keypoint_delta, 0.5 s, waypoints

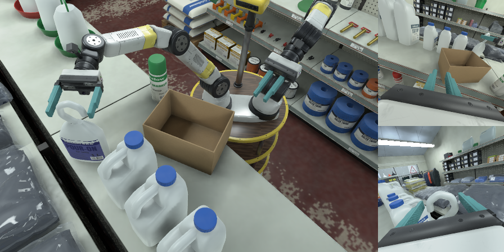R -316 572 518, -4 8 -100, -100 0 4, 102. L 245 635 657, -61 41 -68, -75 0 67, 26. Camera 2075, 1 77 64, 100 -1 0

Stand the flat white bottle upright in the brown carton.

R499500489472502501530500499 L500500500
